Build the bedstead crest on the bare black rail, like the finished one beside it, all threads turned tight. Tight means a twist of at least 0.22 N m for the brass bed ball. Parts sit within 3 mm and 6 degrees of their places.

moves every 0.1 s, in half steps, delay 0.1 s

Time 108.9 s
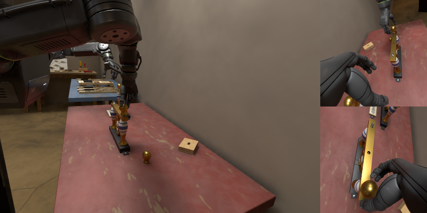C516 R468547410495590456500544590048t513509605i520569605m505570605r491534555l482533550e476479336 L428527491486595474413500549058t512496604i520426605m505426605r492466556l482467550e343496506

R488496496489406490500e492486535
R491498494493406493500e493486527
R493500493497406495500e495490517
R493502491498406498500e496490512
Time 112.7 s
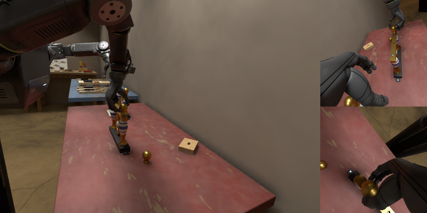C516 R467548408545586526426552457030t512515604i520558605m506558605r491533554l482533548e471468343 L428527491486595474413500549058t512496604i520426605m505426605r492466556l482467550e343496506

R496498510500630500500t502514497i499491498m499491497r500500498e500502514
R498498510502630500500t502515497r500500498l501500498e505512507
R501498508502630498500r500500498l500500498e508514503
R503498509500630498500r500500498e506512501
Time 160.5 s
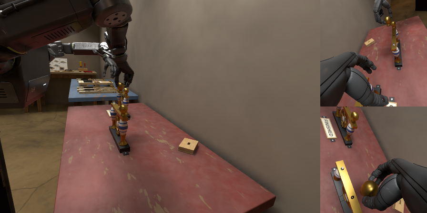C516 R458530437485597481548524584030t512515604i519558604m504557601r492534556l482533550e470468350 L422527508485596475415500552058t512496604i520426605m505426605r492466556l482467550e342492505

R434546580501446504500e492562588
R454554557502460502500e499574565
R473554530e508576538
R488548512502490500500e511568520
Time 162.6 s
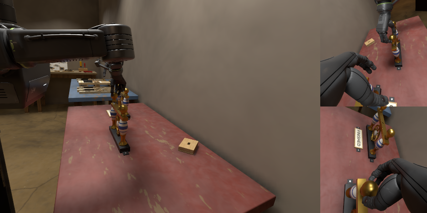C516 R447545452490597478517524596030t512515604i519558604m504557601r492534556l482533550e471491368 L423527508485596475415500552058t512496604i520426605m505426605r492466556l482467550e342492505

hold
hold
hold
R498504498
R499508496
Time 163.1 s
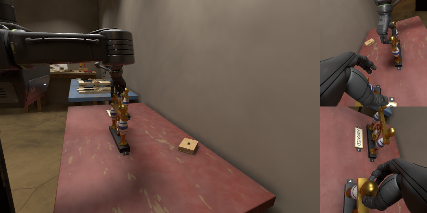C516 R447547452490597478517524596030t512515604i519558604m504557601r492534556l482533550e471493368 L422527508485596475415500552058t512496604i520426605m505426605r492466556l482467550e342492505

hold
hold
R498500498
hold
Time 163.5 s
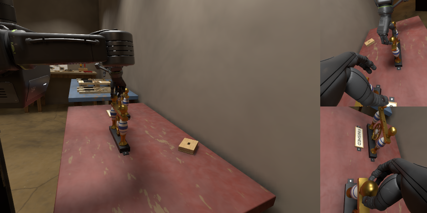C516 R447548452490597478517524596030t512515604i519558604m504557601r492534556l482533550e472494368 L422527508485596475415500552058t512496604i520426605m505426605r492466556l482467550e342492505

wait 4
R498500498
hold
hold
Rt500501501i500499500m500499500
Rt500501500i500501500m500501500
Rt500499500
Rt500499499i500502500m500502500
Rt500498499i500503500m500502500
Rt500497500i500503500m500503500
Rt500495501i500508501m500506502
Rt501497501i500508501m501508503
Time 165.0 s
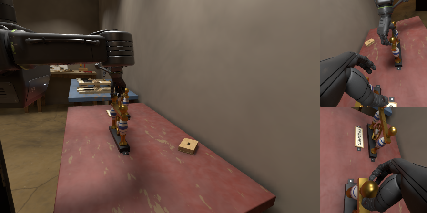C516 R447548452490597478517524596036t512512604i520561604m504560601r492534556l482533550e471494368 L422527508485596475415500552058t512496604i520426605m505426605r492466556l482467550e342492505

Rm501507504
Ri500503500m501505502
Ri500502500m501503501
hold
hold
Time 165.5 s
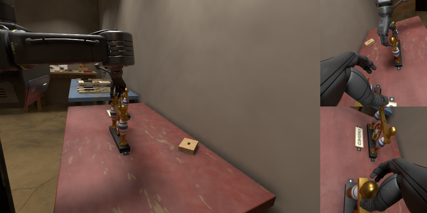C516 R447548452490597478517524596047t513509604i520569605m505569605r492534556l482533550e472494368 L422527508485596475415500552058t512496604i520426605m505426605r492466556l482467550e342492505

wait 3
R498498498498494500500
R496498497496484499500
R496498497492464499500
R494496499486440498500
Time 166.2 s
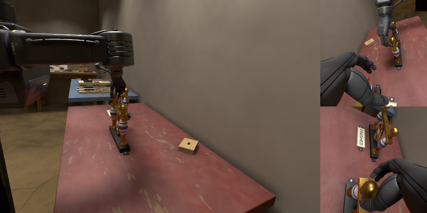C516 R447548452491597476512525596048t513509604i520569605m505569605r492534556l482533550e471494368 L422527508485596475415500552058t512496604i520426605m505426605r492466556l482467550e342492505

R494496499481422495500
R490494498479410490500e469488552
R488494496480406489500e465478551
R488494496482404485500e461466552
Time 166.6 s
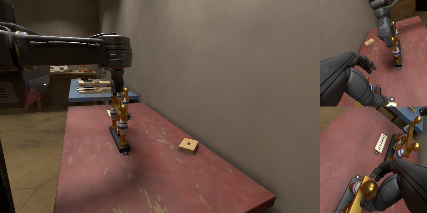C516 R447547452509593465470536588048t513509604i520569605m505569605r492534556l482533550e468496374 L423527508485596475415500552058t512496604i520426605m505426605r492466556l482467550e342492505

R489494494483402483500e462476548
R491494494485402481500e465482541
R491494492491402482500e470476534
R493498491496402487500e481478517
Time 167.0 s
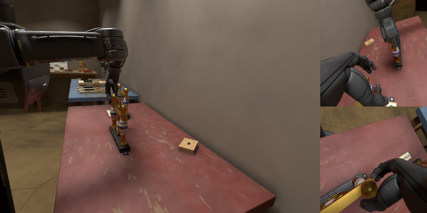C516 R446546452538587469432549555048t513509604i520569605m505569605r492534556l482533550e462491381 L422527508485596475415500552058t512496604i520426605m505426605r492466556l482467550e342492505

R496500489499402494500e490488509
R498502488498400498500e498500502
R500502488500400500500e502502498
R502502488500400500500e500492498
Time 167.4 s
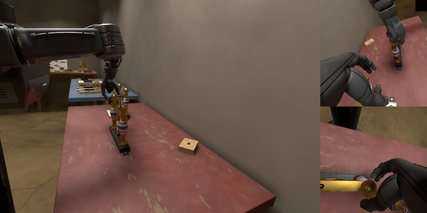C516 R446547451552585496415552508048t513509604i520569605m505569605r492534556l482533550e461488383 L422527508485596475415500552058t512496604i520426605m505426605r492466556l482467550e342492505

R502502488500400500500e501488496
R502502488500400500500e501486494
R502502488500400500500e501486494
R504504490500400500500e501486494
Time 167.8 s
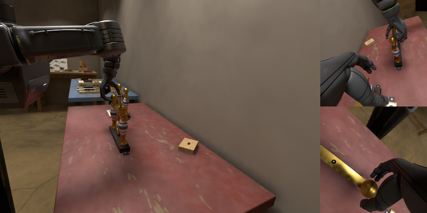C516 R446547451545585526425552459048t513509604i520569605m505569605r492534556l482533550e461486382 L422527508485596475415500552058t512496604i520426605m505426605r492466556l482467550e342492505

R506504491500402500500e501486494
R506502491500404500500e501484492
R503502492500416500500e501490496
R503500494500436500500e501494496
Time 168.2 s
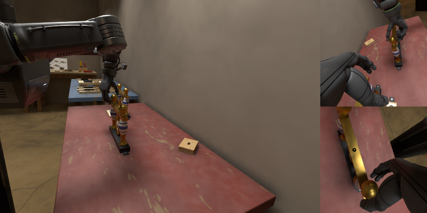C516 R447548450524585546460552425048t513509604i520569605m505569605r492534556l482533550e462484380 L422527508485596475415500552058t512496604i520426605m505426605r492466556l482467550e342492505

R501500496500460500500
R501500496500480500500
hold
hold
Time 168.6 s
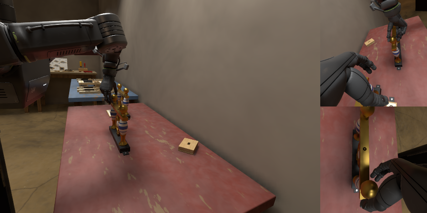C516 R447548450512585551479552417048t513509604i520569605m505569605r492534556l482533550e462483379 L422527508485596475415500552058t512496604i520426605m505426605r492466556l482467550e342492505

R498498498
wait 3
Rt500506500i500495500m500495500
hold
Ri500495500
Rt500504500i500495500m500496500
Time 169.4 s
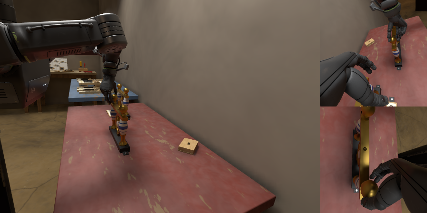C516 R447548450512585551479552417039t513513605i520565605m505565605r492534556l482533550e462483379 L422527508485596475415500552058t512496604i520426605m505426605r492466556l482467550e342492505

Rt500499500i500496500m500496500
Ri500496500m500496500
Ri500496500m500496500
R499498496500504500500i500496500m500496500
R496498497500522500500i500496500m500496500
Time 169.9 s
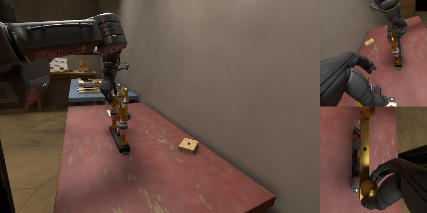C516 R447548450512585550479552417035t513513605i520560605m505561605r492534556l482533550e462483379 L422527508485596475415500552058t512496604i520426605m505426605r492466556l482467550e342492505

R494498499500546498500i500496500m500496500
R491498503500578498500i500501500m500498500
R489498504500604498500t500507499i500498499r500500499e491512517
R489498506500620500500t501513498i499495498m500496498r500500497l500500498e489508516
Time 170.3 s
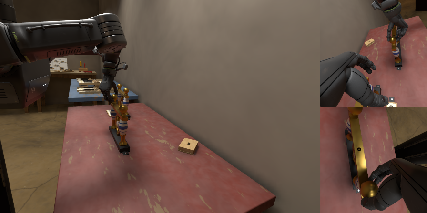C516 R447548450524585546461552424033t513512605i520558606m505558605r492534556l482533550e461483380 L423527508485596475415500552058t512496604i520426605m505426605r492466556l482467550e342492505

R491500507502628500500t501517497i499492498m500493497e493518517
R493500507502630500500t502515497e494516513
R495498507500630500500i499492499m500493498r500500498l500500498e492512513
R496498510500630500500t503515497r500500498e494518513
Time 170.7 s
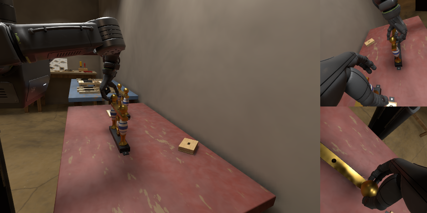C516 R446548451549585518420552470030t511515604i520557605m506558605r492534553l482533548e460485382 L422527508485596475415500552058t512496604i520426605m505426605r492466556l482467550e342492505

R498498510500630500500r500500498l501500498e494512511
R501498508502630500500t504515498i499492498m499492498r500500498l501501498e501518504
R503498507500628500500
R505498505500628500500r500500498l500500498
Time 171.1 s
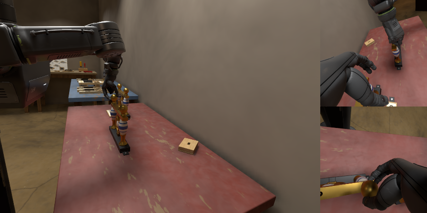C516 R446548452548585479422552534030t511515604i520557605m506558605r492534551l483534546e459487384 L422527508485596475415500552058t512496604i520426605m505426605r492466556l482467550e342492505

R508498503500630498500e504510499
R510498502500630498500t505516497r499501498l500500498e505502495
R510498500500630498500e508502489
R511498498500630500500e510504487
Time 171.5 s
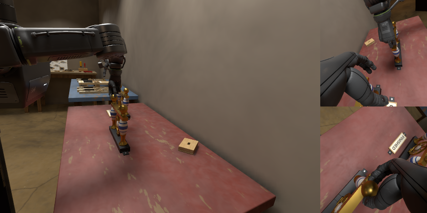C516 R447548452520585451467553578029t511515605i520557605m505557605r492534549l482534544e460488383 L422527509485596475415500552058t512496604i520426605m505426605r492466556l482467550e342492505

R509498493500630500500
R510498491500630500500t506515497r500501499l500501499
R508498489500630498500
R506498487500630498500e511494484
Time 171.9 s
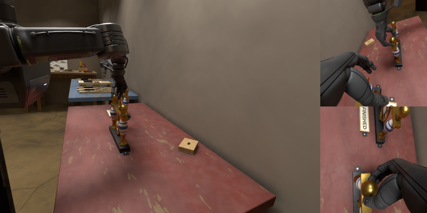C516 R448548452480585451531553579029t511516604i520557605m505558605r491535548l482534543e462488381 L423527508485596475415500552058t512496604i520426605m505426605r492466556l482467550e342492505

R504498487500628498500
R502498486500628500500
R501498484500630500500
R499498484498630500500e499480494
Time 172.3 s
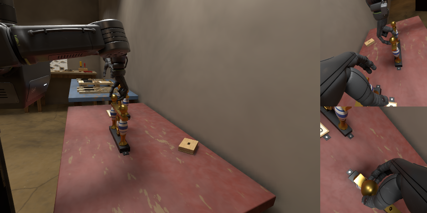C516 R448548452452585479577553536029t513516604i520558605m505558605r492535547l482535543e464486378 L423527508485596475415500552058t512496604i520426605m505426605r492466556l482467550e342492505

R494498485498630500500e494474497
R492498485498630500500e492474501
R492498487500626500500e491478503
R492498489500608500500e491484505
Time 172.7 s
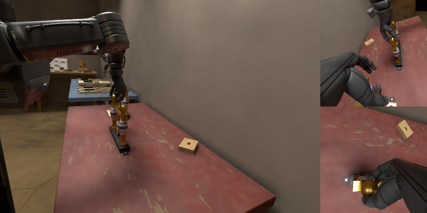C516 R448548451451585518580553471029t513516604i520558605m505558605r492535547l482535543e464482376 L423527508485596475415500552058t512496604i520426605m505426605r492466556l482467550e342492505

R491498490500584500500t502514497i498490497m500492497r500501500e491488507
R493498493498552500500
hold
hold
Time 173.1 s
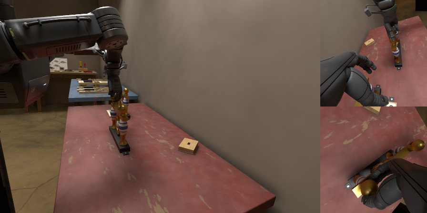C516 R448548450467585541554552434029t514516604i520558605m505557605r492536547l482535543e463479377 L422527508485596475415500552058t512496604i520426605m505426605r492466556l482467550e342492505

L499498496
hold
R498498498
Rt501507499i500495499m500496499
Rt499500500i500499500m500499500
Rt500499500i500501500m500501500
Rt500499500i500502500m500502500
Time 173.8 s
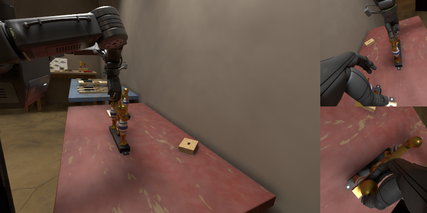C516 R448548450469585542552552432032t513514605i520559605m505558606r492536547l482535543e463479377 L423527508485596475415500552058t512496604i520426605m505426605r492466556l482467550e342492505

R498498498502488500500t500498500i500502500m500502500
R500498500502466500500t500497500i500503500m500503500
R504498503500434500500t500495500i500507500m500508500r500498502l500499503
R505500505500402500500t500498500i500506500m500507500r500499503
R505500507500380500500i500504500r500498506l500498505e506522503
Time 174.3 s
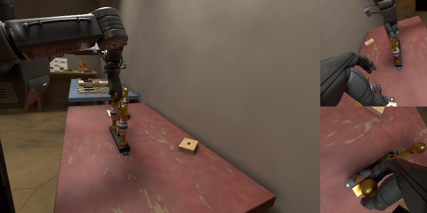C516 R448548451462585536563553442039t513512605i520563605m505562606r492536548l482535543e463480377 L422527508485596475415500552058t512496604i520426605m505426605r492466556l482467550e342492505

R503500509500368500500l500499503
R500498510500364500500t499501500r500500503
R496498510500364500500r500500502l500500501e498524512
R494498509502364500500r500500502l500500501e495522515
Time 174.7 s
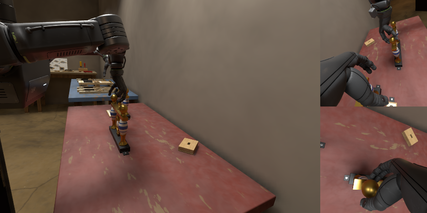C516 R448548451447585500585553500044t513511605i520567605m505567606r492534553l482533547e464484377 L423527508485596475415500552058t512496604i520426605m505426605r492466556l482467550e342492505

R492498509502364500500e493522517
R491500507502364500500l501500501e493526519
R489500504500364500500l501500502e491528519
R488500502500362500500e489524518
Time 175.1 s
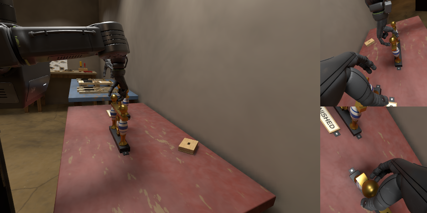C516 R447548452463585462559553561043t512511605i520567605m505568606r492534555l482533548e463488379 L423527508485596475415500552058t512496604i520426605m505426605r492466556l482467550e342492505

R486500500500362500500e489524516
R486498498502362500500e487506518
R487498496502364500500e488500514
R487498492502364500500e489502514
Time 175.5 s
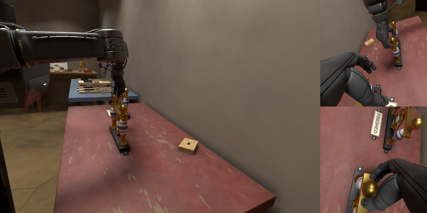C516 R447548452502585447495553585043t512511605i520567605m505568606r492534555l482533550e462492382 L423527508485596475415500552058t512496604i520426605m505426605r492466556l482467550e342492505

R487498490500364500500e490500511
R488498488500362500500e493496507
R492498487500362500500e495496505
R494498485500364500500e500498498
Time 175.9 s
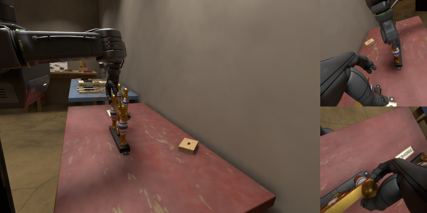C516 R446548452540585465435553555043t512511605i520567605m505568606r492534555l482533550e461491384 L423527508485596475415500552058t512496604i520426605m505426605r492466556l482467550e342492505

R496500485500364500500e501492496
R498498486500364500500e501484494
R501498484500364500500e502474490
R505500485500364500500e501474492
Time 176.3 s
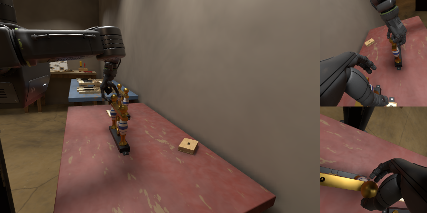C516 R446548451552585505415553491043t512511605i520567605m505568606r492534555l482533550e461489383 L423527508485596475415500552058t512496604i520426605m505426605r492466556l482467550e342492505

R506500487500364500500e502474488
R508500489500364500500e502476490
R510498491500362500500e504480487
R510498491500374500500e504482488
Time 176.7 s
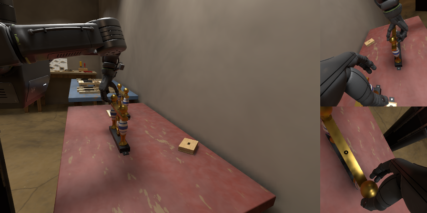C516 R446548450532585542448553433043t512511605i520567605m505568606r492534555l482533550e462484380 L423527508485596475415500552058t512496604i520426605m505426605r492466556l482467550e342492505

R507498495500396500500e504490490
R505498497500428500500
hold
hold
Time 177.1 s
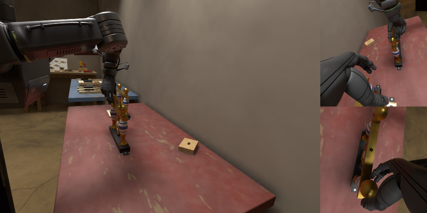C516 R447548450501585553499553415043t512511605i520567605m505568606r492534555l482533550e463482378 L423527508485596475415500552058t512496604i520426605m505426605r492466556l482467550e342492505

R498500498500496500500
hold
hold
Rt500503500i500497500m500496500
